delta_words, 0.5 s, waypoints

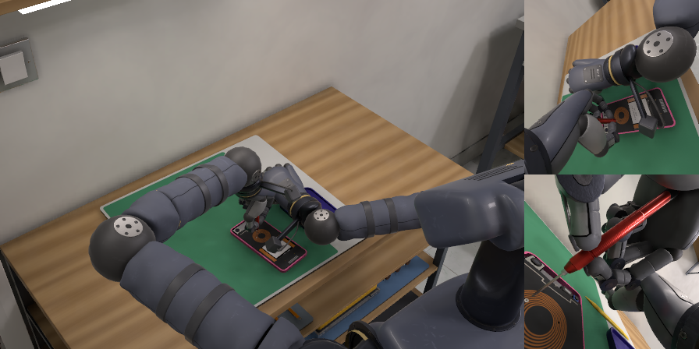R 26 960 1057, -26 64 73, -52 -72 45, 0, tips 35 65 102, 21 42 64, 5 40 64, -10 38 59, -22 38 55. L 8 947 910, -15 98 -16, -42 -21 -88, 0, tips 18 -36 106, 19 -57 108, 6 -46 63, -10 -43 56, -22 -42 51. Base. Camera 1796, 2 66 75, 100 -2 0

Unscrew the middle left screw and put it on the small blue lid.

R right 0t500500500i500500501m500500500r500500500l500500500 L right 1 down 1 away 4 cw 52t500492495i501506497m500500500r500501500l500500500
